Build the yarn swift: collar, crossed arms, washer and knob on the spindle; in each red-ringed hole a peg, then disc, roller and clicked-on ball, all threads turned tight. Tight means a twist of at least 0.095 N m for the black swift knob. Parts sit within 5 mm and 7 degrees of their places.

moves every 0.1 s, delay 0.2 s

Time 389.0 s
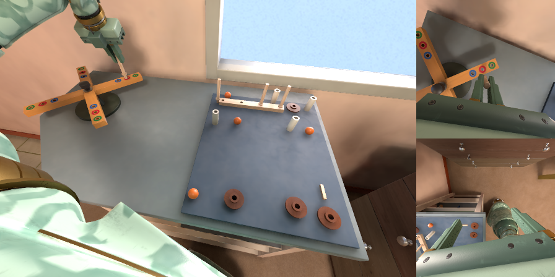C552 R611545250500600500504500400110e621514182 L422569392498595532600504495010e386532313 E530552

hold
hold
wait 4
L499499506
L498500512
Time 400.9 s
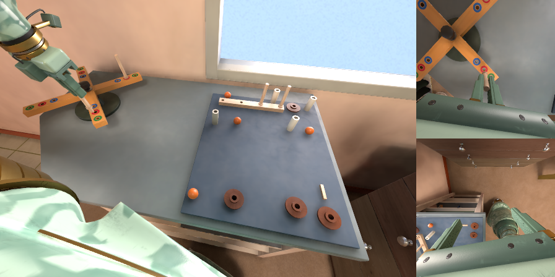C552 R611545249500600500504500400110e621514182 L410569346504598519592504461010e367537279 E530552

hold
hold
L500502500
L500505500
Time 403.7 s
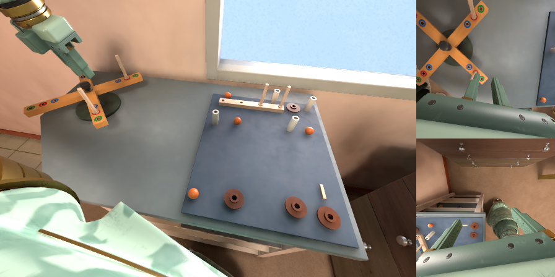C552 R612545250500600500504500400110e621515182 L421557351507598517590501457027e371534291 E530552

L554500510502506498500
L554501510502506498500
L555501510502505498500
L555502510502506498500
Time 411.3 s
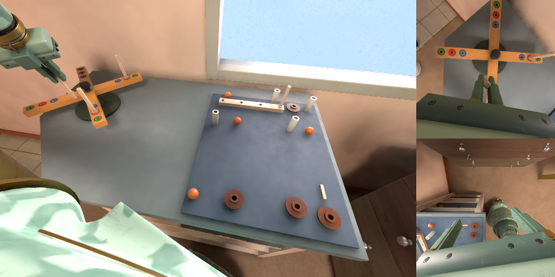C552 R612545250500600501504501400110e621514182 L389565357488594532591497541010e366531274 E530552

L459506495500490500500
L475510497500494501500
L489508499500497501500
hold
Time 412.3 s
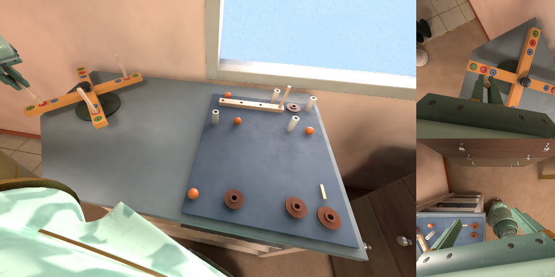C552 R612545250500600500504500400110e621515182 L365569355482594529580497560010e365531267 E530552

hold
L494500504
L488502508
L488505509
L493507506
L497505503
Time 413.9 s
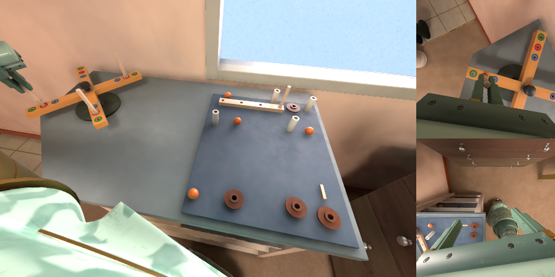C552 R612545250500600500504500400110e621515182 L361574359482594529580497560010e366532270 E530552

L499512500
L499509500
hold
hold
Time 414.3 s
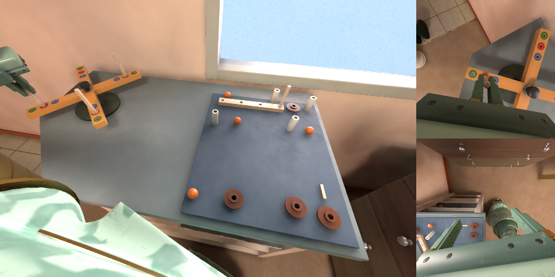C552 R611545249500600500504501400110e621514182 L360576359481594530580497560010e365533269 E530552

hold
L500499500498500502500
L501494501497500503517
L501495501498500503500
L500497500
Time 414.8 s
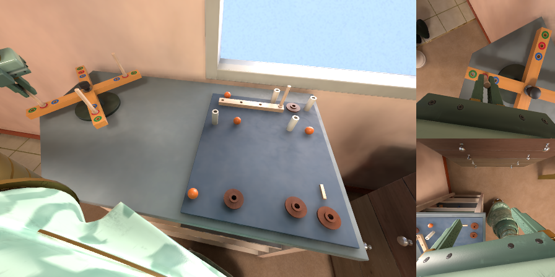C552 R611545249500600500504500400110e621514182 L361577359481594529580498560010e365533270 E530552

hold
L500497500
L500489500
L501477500
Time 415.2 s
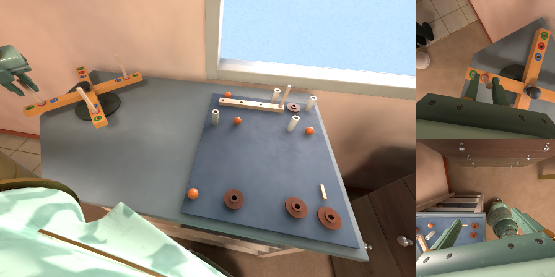C552 R611545249500600500504500400110e621514182 L361575359478594528580501560027e366532271 E530552

L503462500
L508454501500502500500e502488508
L524462502500506500500e502493509
L541477503501510500500
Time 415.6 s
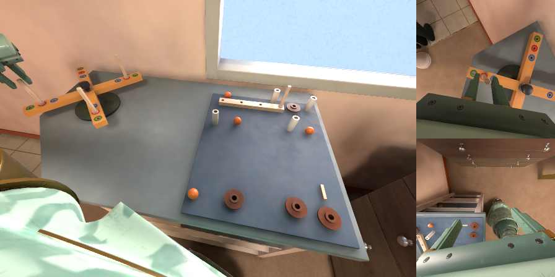C552 R611545249500600500504500400110e621514182 L361567359478594528580501560027e366529272 E530552

L553490504501513500500
L557496505501514499500
L557500505501514499500
L558501504502515499500e504506518
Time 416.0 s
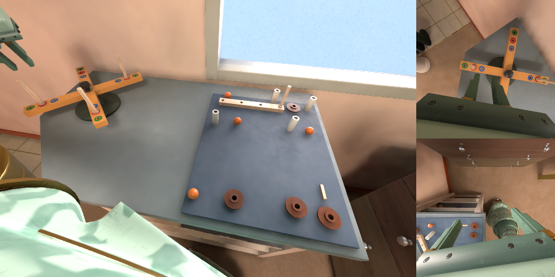C552 R611545250500600500504500400110e621514182 L373556360481593530586500552027e367527275 E530552

L558501504502515499500e505508521
L558500504501514499500
L557500504501514499500
L557501504501514499500
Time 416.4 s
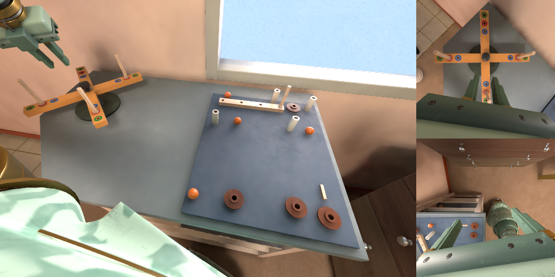C552 R611545250500600500504500400110e621514182 L400556361490593536595499530027e369528283 E530552

L557502504502514499500
L558502504502514500500
L557502504502514500500
L558502504501514499500
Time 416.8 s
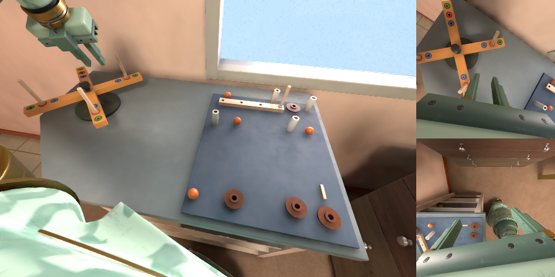C552 R611545250500600500504500400110e621514182 L424556363498592539599498511027e374530296 E530552

L556503504501514499500
L557503503501514499500e529507534
L557503503502514499500
L556503503502514499500
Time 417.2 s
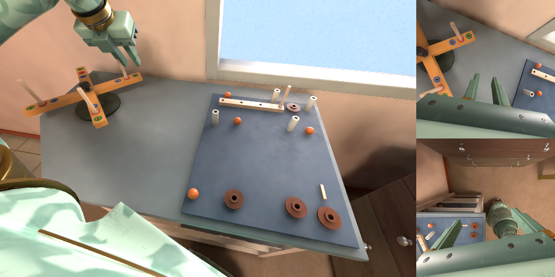C552 R611545250500600500504500400110e621514182 L448557364506591541600497491027e384534311 E530552

L556504503502514499500
L556504503502514499500
L557505503502514499500
L557505503502514499500
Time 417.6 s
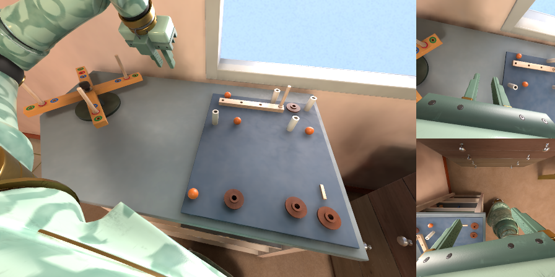C552 R611545250500600500504500400110e621514182 L472559366515590540596497471027e398537324 E530552

L556505503502514499500
L556505503502514499500
L556507503502514499500
L556507503502514499500
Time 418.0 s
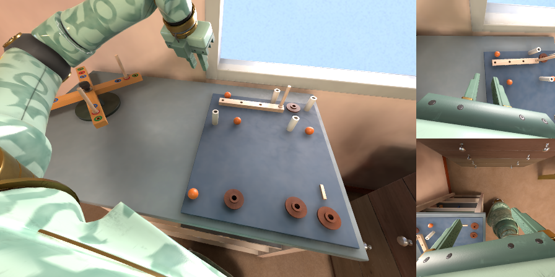C552 R611545250500600500504500400110e621514182 L496561367523589539588498452027e415539333 E530552

L556507503502514499500
L556507503502514499500
L556507503502514499500
L555508503502514499500
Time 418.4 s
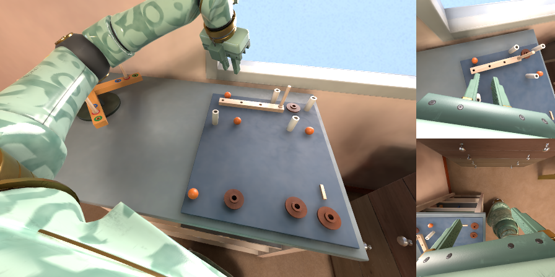C552 R611545250500600500504500400110e621514182 L519564368531588535576498436027e434541338 E530552

L555508503502514499500
L555508503502513499500
L555507503502513498500
L552507502502513498500
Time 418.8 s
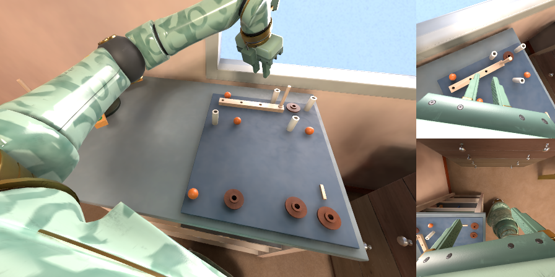C552 R611545250500600500504500400110e621514182 L543568368538588529562500421027e454542338 E530552

L537510502502510499500
L521512502501505499500
L508509502501502499500
L502504501
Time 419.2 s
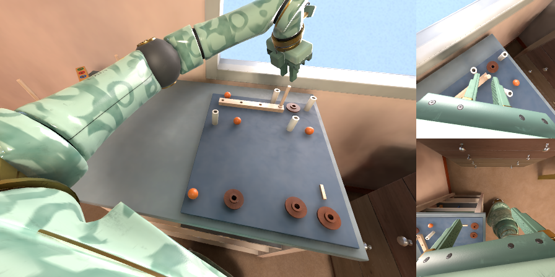C552 R611545250500600500504500400110e621514182 L564571369543587524547501412027e472541333 E530552

hold
hold
hold
hold
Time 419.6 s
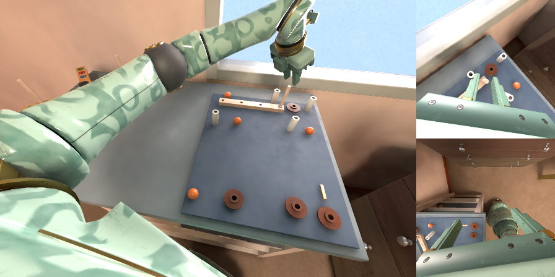C552 R611545250500600500504500400110e621514182 L566574369544587524545501411027e475542332 E530552

hold
L500506497
L501515495
L501523496
L500526499
L499524500
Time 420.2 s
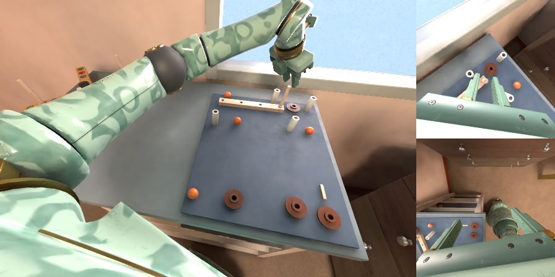C552 R611545250500600500504500400110e621514182 L566577368544587524545501411027e474544332 E530552

L499519500
L499511499
hold
L500500500
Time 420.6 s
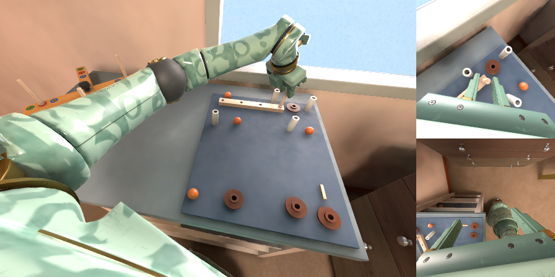C552 R611545250500600500504500400110e621514182 L566587368544586524545501411027e474550331 E530552

L500500500500500500473
hold
hold
hold
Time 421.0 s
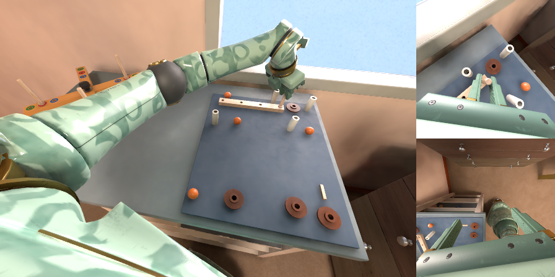C552 R611545250500600500504500400110e621514182 L567588368545586524545501411011e474550331 E530552

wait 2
L499487499
L497475500500499500500e499490502
L483467503500496500500
L467468506499493500500
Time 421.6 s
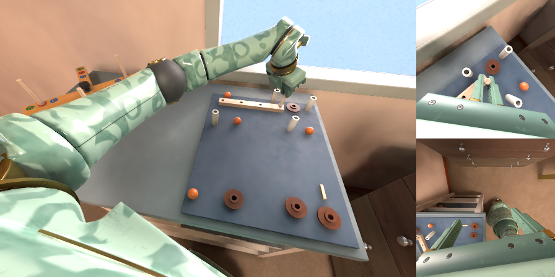C552 R611545250500600500504500400110e621514182 L566585368545586524545501411010e473550331 E530552

L454472509499491500500
L447477510499489500500
L444480510499488501500
L443481510499488501500
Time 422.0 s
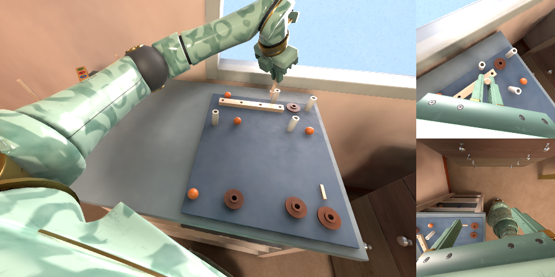C552 R611545250500600500504500400110e621514182 L552573371542586528555501416010e464545335 E530552

L443481510499488501500
L443481511499488500500
L443481511499488500500
L443482510499488501500e460494496
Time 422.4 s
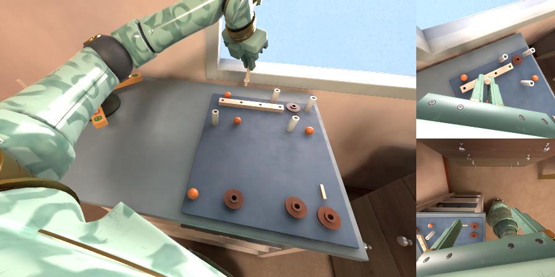C552 R611545250500600500504500400110e621514182 L529565376536587534568500427010e444541338 E530552

L442483510500488501500
L442485511500488501500
L441485511499488500500
L442486510499488500500
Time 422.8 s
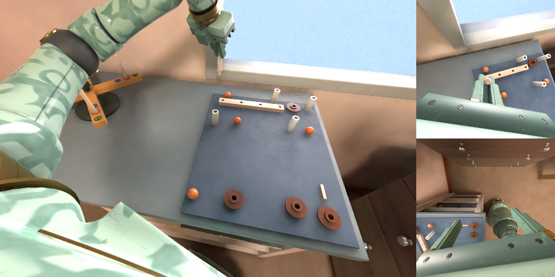C552 R611545249500600500504500400110e621514182 L509559380531587539578500438010e427538337 E530552

L442486510499487500500
L442487510500487501500
L442489511500487501500
L441490511500488501500
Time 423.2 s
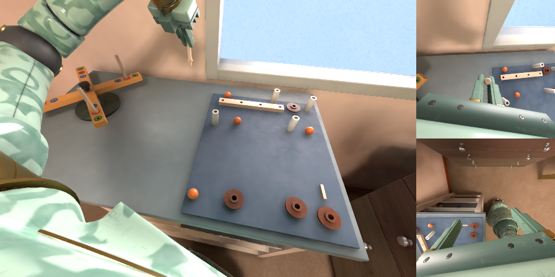C552 R611545249500600500504500400110e621514182 L481552385523587544589499455010e411535332 E530552

L441490510499488500500
L441491510499487500500
L441492510500487500500
L441493510500487501500
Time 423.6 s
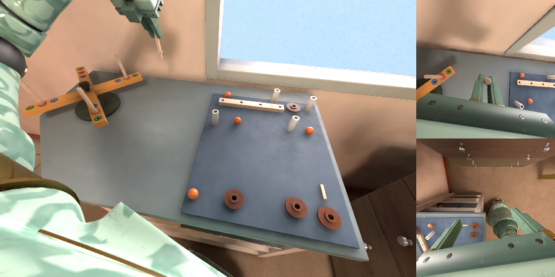C552 R611545249500600500504500400110e621514182 L457548390514587546596499471010e399533325 E530552

L441494510500488501500
L442495510500488500500
L440496510500487500500
L440497510500487500500
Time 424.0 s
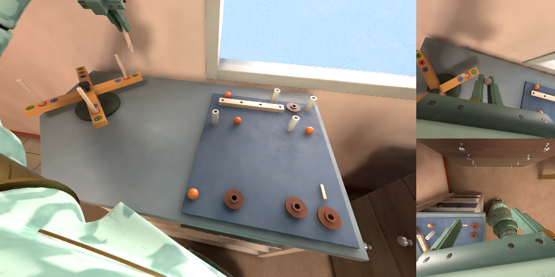C552 R611545249500600500504500400110e621514182 L433545395505588548599500489010e391532318 E530552

L441497510500487501500
L441498510500487501500
L442499509500487501500
L442502509500488500500
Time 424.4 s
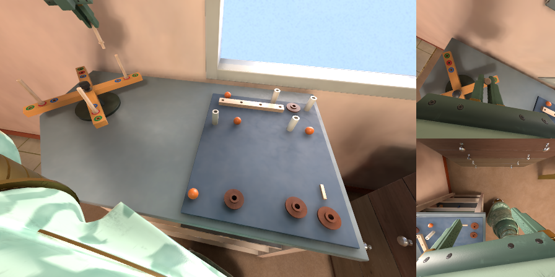C552 R611545249500600500504500400110e621514182 L408544399497588547600500508010e386532314 E530552

L446512509500488500500
L453525508500489501500
L469540506500493502500
L484547503501497501500
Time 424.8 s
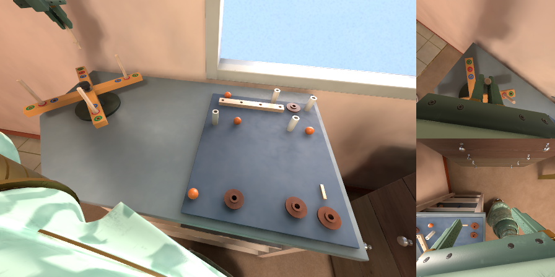C552 R611545249500600501504501400110e621514182 L384547403489588545597499525010e386531313 E530552

L495542501
L500531499
L501517499500500500500
L501506500
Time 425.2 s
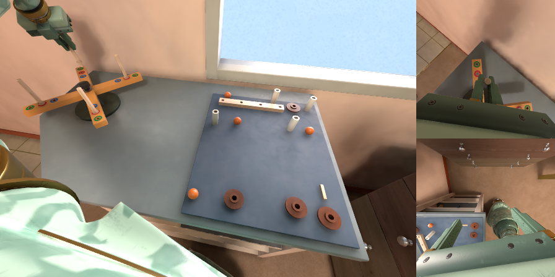C552 R611545249500600500504500400110e621514182 L378565405486588545596500529010e382534309 E530552

hold
hold
L500500499
hold
hold
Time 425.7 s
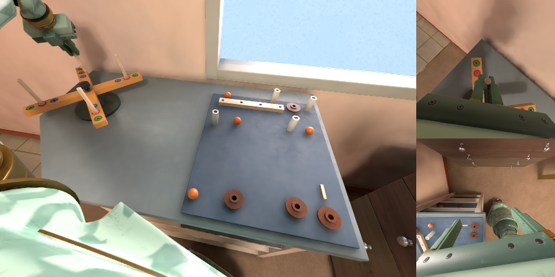C552 R611545249500600500504500400110e621514182 L378568405486588545596500529010e381534308 E530552

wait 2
L492500503
L484501507
L483504507
L487506505
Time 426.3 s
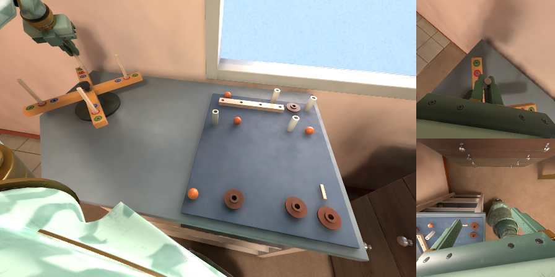C552 R611545249500600500504500400110e621514182 L377569405486588545596501529010e382535308 E530552

L492504502
hold
hold
hold
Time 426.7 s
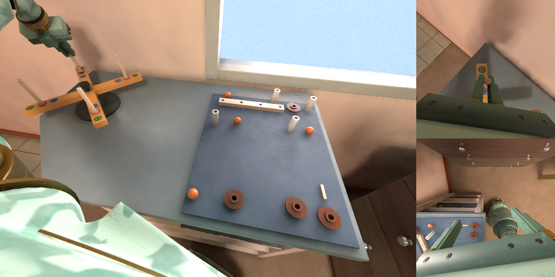C552 R611545249500600500504500400110e621514182 L372571407486588545596500529010e383535311 E530552

hold
L500502500
L500505500
L500507500
L500509500
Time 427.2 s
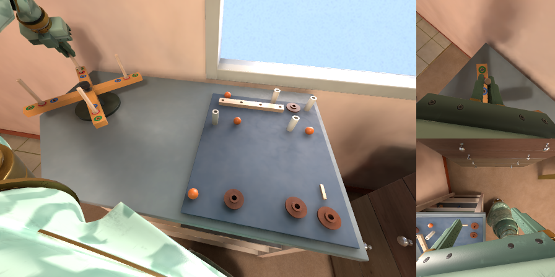C552 R611545249500600500504500400110e621514182 L372571407486588545596500529010e383535311 E530552

L499510499
L499511499
L499512500
L499513500
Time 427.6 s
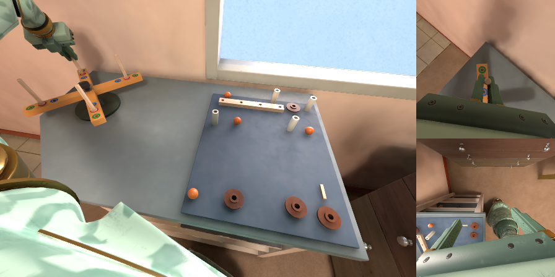C552 R611545250500600500504501400110e621514182 L371575408486588546596500529010e383536310 E530552

hold
L499508500
hold
hold
